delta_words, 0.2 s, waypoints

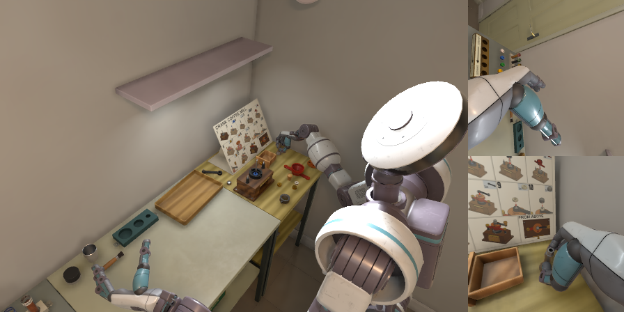R 327 1170 1523, -36 93 -11, -29 0 96, 4, tips 24 39 133, 27 70 136, 9 55 84. L -266 750 476, -40 -11 91, 87 -36 34, 119, tips 21 14 152, 30 -130 154, 6 -130 154. Base. Camera 2001, 3 63 78, 100 -4 0

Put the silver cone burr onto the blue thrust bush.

R up 7 close 4t501507497i501494497m500500496 L right 0 B500500500
